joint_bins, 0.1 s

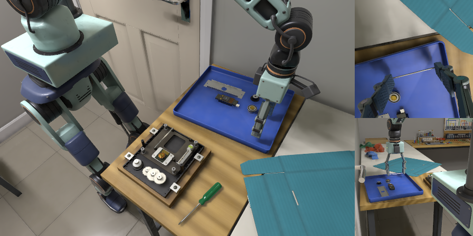R joints -16 61 -4 66 4 54 12, 640 153 49, -1 0 -100, 0 -100 0, 85. Torso joints 388. Base. Camera 701 -335 585, -39 52 -75, 84 54 -6

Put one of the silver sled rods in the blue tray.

128 132 128 124 128 127 128 139 128 128 128 128
